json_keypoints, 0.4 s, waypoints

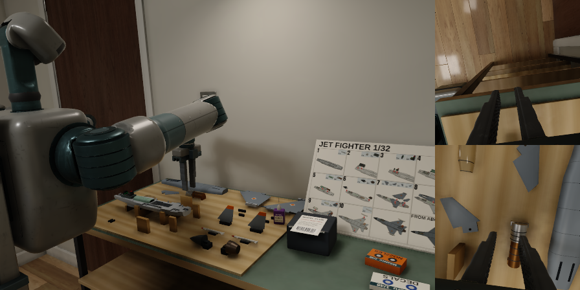R 695 87 865, -2 2 -100, 100 -2 -2, 37. L 496 434 888, 0 0 -100, 100 0 0, 24. Base. Camera -350 -816 1315, 80 57 -20, 57 -82 -6
{"right": {"points": [697.2, 84.9, 985.4, 666.9, 87.9, 865.9, 723.6, 86.8, 864.9]}, "left": {"points": [495.6, 434.3, 1007.9, 518.2, 433.9, 888.0, 473.8, 434.1, 887.9]}, "base": [0.0, 0.0, 0.000]}

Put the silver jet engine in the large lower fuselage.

{"right": {"points": [714.5, 83.5, 980.1, 686.2, 84.3, 860.1, 742.8, 83.1, 860.1]}, "left": {"points": [495.4, 433.9, 1008.2, 518.0, 433.5, 888.2, 473.6, 433.7, 888.1]}, "base": [0.0, -0.1, 0.000]}
